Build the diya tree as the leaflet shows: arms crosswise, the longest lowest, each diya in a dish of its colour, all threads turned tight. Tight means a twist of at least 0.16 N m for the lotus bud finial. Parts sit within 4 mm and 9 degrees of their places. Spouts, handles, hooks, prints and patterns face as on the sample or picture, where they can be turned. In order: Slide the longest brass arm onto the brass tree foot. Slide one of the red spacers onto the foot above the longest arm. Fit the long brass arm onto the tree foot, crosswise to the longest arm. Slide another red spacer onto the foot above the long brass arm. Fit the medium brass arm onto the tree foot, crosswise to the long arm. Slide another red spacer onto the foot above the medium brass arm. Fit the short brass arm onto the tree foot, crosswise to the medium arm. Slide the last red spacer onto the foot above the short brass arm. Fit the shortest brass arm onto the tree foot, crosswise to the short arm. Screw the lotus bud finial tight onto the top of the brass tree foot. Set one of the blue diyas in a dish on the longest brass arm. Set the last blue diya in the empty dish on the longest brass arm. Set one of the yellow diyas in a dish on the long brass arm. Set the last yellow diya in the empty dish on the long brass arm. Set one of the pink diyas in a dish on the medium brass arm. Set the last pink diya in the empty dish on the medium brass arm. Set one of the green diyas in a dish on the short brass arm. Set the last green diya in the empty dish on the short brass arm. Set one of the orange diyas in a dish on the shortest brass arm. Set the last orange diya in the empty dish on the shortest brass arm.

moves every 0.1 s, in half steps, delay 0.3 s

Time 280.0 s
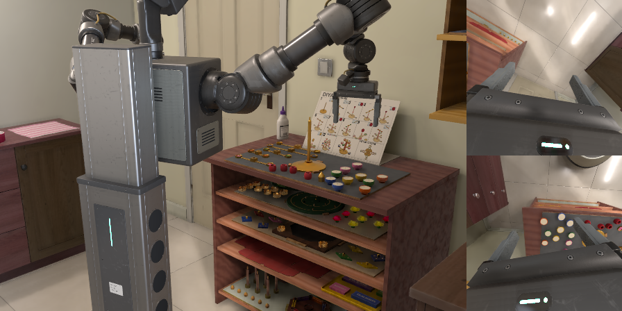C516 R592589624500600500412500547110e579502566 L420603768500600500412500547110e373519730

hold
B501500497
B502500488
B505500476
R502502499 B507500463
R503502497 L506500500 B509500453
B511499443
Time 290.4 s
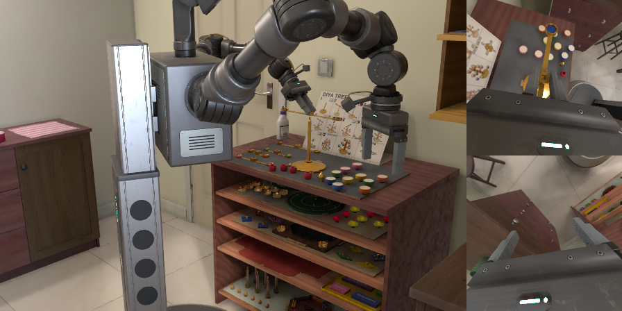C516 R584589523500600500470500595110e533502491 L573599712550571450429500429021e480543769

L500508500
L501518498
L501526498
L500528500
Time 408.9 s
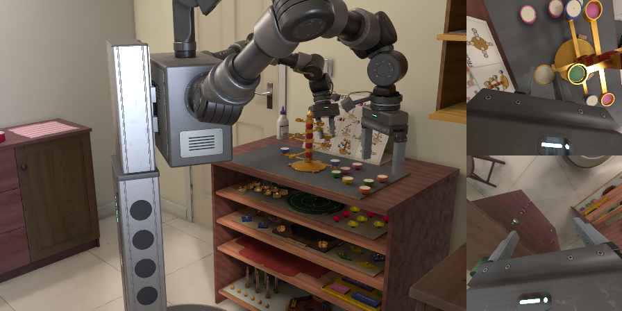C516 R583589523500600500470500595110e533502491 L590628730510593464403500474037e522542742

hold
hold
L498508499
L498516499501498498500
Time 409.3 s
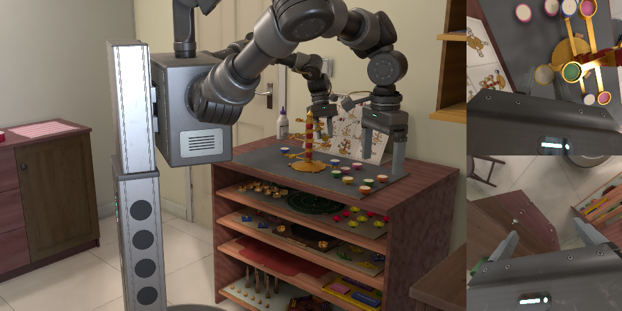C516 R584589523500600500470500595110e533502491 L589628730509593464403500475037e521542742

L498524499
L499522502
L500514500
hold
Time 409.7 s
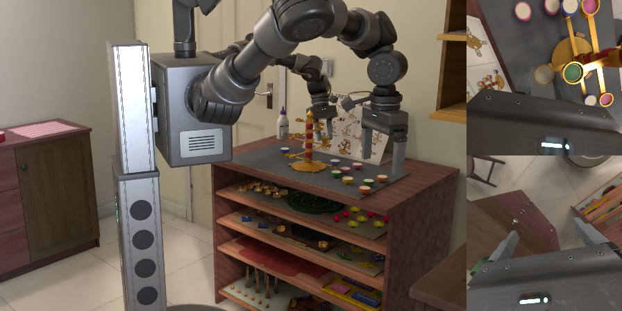C516 R583589523500600500470500595110e533502491 L589631730510593464403500474037e521544743

hold
hold
hold
L499500502500500500511
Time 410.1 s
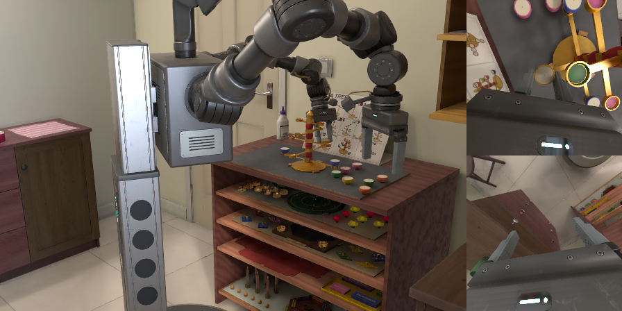C516 R583589523500600500470500595110e533502491 L589633730510593464403500474037e521545743

hold
hold
hold
L499488504
L496466513
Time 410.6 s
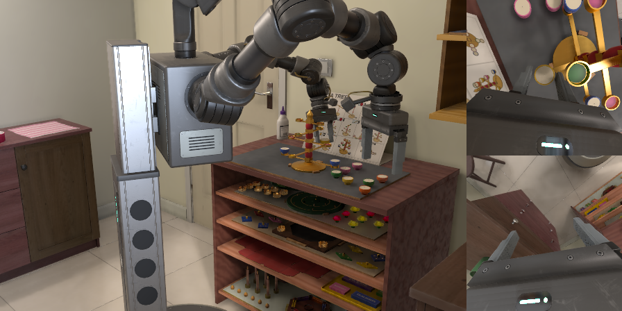C516 R583589523500600500470500595110e533502491 L589633730510593464403500474048e521545743

L496438522
L496420528500498500500
L503416520502494501500
L512424501502490501500
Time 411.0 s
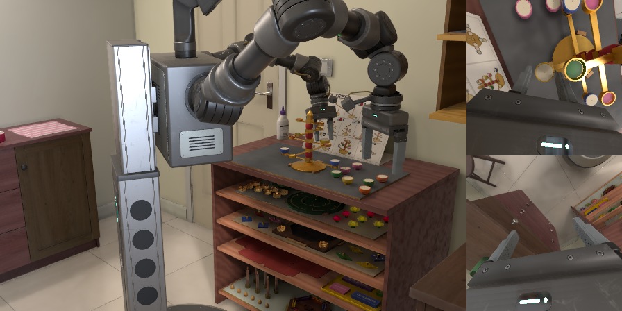C516 R584589523500600500470500595110e533502491 L589627732510593464403500474048e520541744

L524442467501486502500
L534462433501480502500
L539482405502478501500
L537500392502478501500
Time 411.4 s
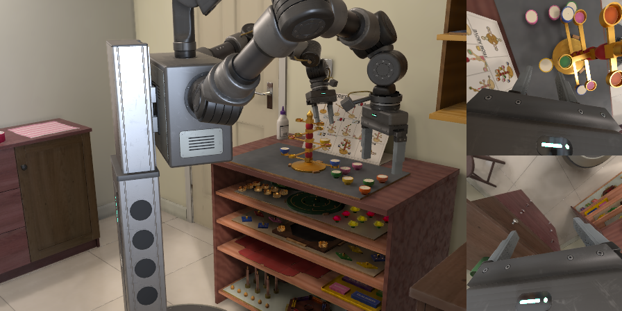C516 R583589523500600500470500595110e533502491 L591612733512593465405500468048e519533742

L533516385502480501500
L527526383502480501500
L520532385500480500500
L512538385500480500500
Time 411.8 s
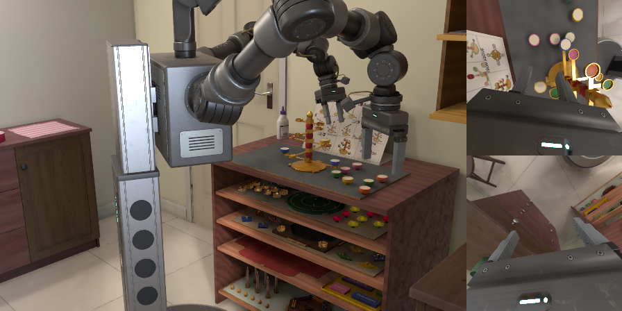C516 R583589523500600500470500595110e533502491 L598611713516594469411500455048e524533737

L504546389498480499500
L499556394499482498500
L497568401497482497500
L495574407497482497500
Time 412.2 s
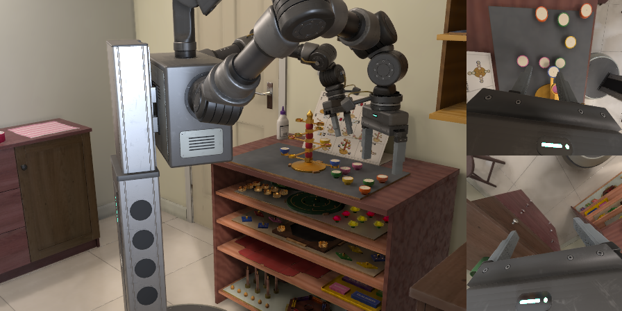C516 R583589523500600500470500595110e533502491 L601619690520594472418500443048e529538731

L493574415496484499500
L493568429498486499500
L494556448499490498500
L494542463499494498500
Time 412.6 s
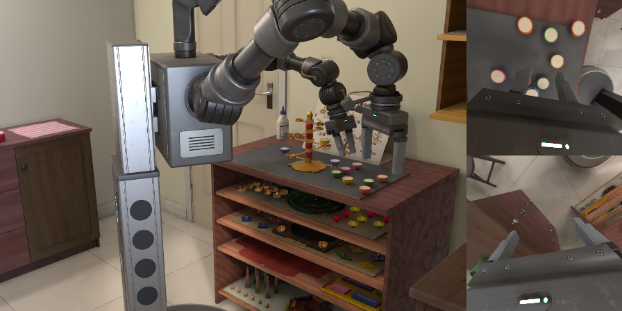C516 R584589523500600500470500595110e533502491 L600633672524593473425500434048e535548725

L497526480499496498500
L498512491500498500500
hold
hold
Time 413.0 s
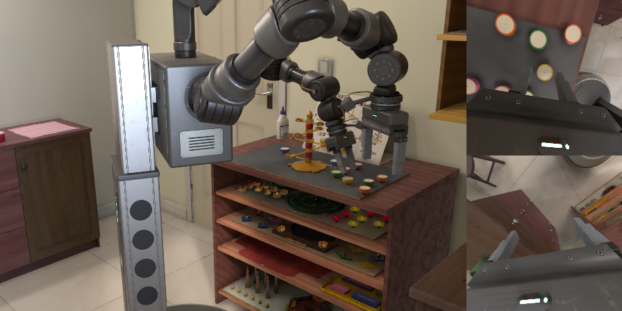C516 R584589523500600500470500595110e533502491 L599642664527593473429500430048e537555721

hold
L501514502
L501530502
L499540502
L498536499
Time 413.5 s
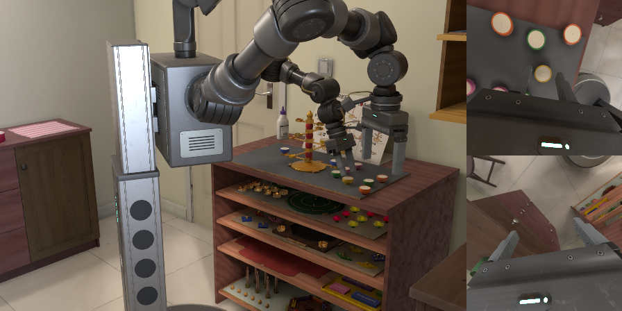C516 R583589523500600500470500595110e533502491 L599642663527593474429500430048e538556720

L500522500
hold
hold
L500500500500500500486
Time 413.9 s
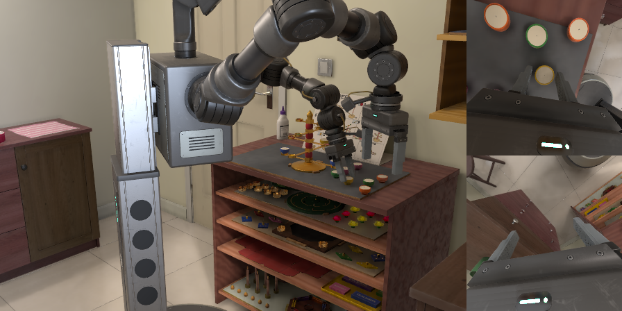C516 R584589523500600500470500595110e533502491 L599649664526593474429500430048e538560720

hold
hold
hold
hold
hold
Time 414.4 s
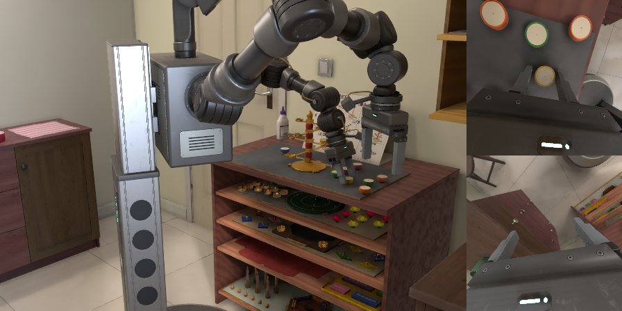C516 R584589523500600500470500595110e533502491 L599650664526593474429500430039e538561719

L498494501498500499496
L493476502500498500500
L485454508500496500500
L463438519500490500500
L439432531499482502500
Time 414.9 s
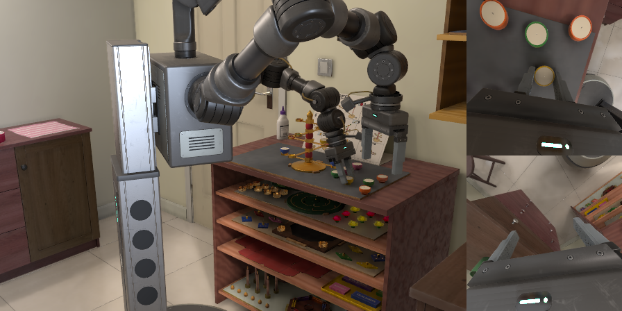C516 R584589523500600500470500595110e533502491 L599649664527593473429500429037e537560721

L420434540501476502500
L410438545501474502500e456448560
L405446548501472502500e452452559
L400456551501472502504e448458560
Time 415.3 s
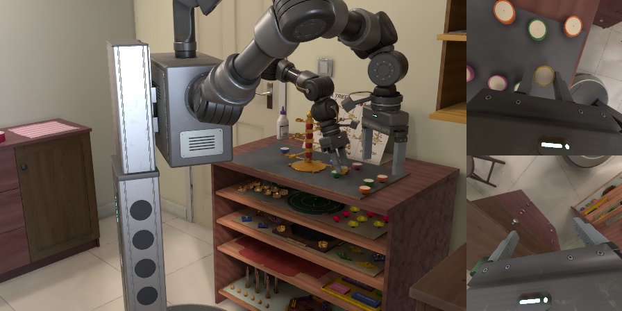C516 R584589523500600500470500595110e533502491 L591637668529593476436500424037e532551730

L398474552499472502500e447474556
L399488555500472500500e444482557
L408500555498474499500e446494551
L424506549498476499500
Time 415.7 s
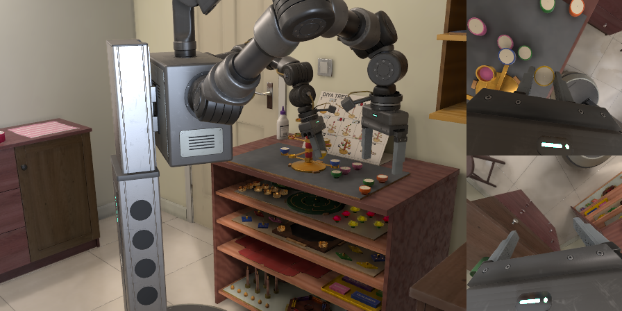C516 R583589523500600500470500595110e533501491 L572627677532593482451501413037e522543742

L448508545500480500500
L471506544500484500500
L491506539500490500500
L503508532500492500500
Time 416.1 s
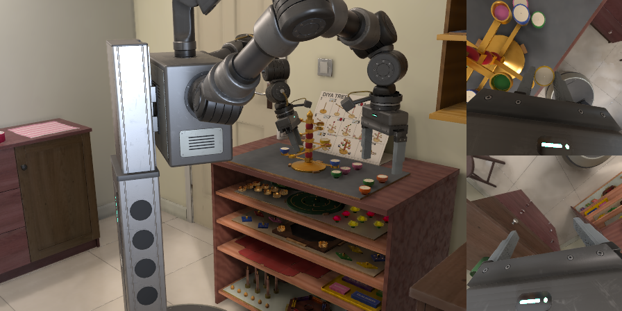C516 R583589523500600500470500595110e533501491 L556627687536593487466500406036e512543751

L505506520
hold
hold
hold
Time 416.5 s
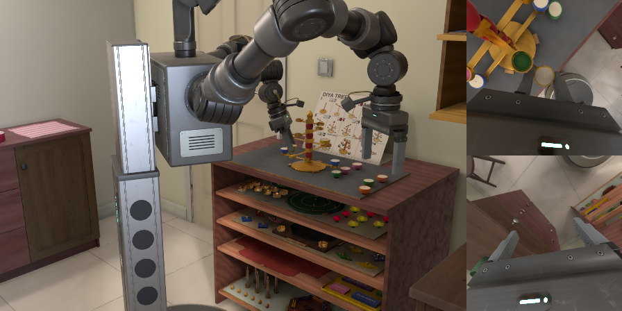C516 R583589523500600500470500595110e533501491 L554628694537593490473500404036e508544755

hold
L500510500
L501518498
L501524498
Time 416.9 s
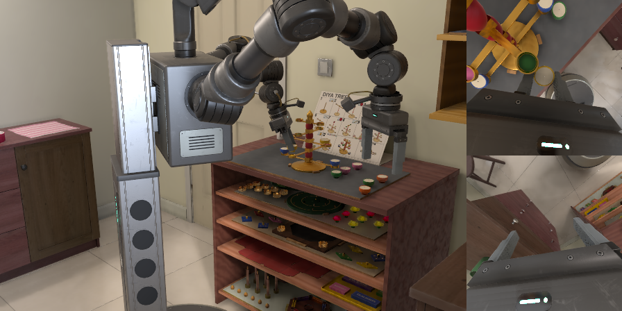C516 R583589523500600500470500595110e533501491 L554628695537593490474500404036e507544755

L500522500
L500514500
hold
hold
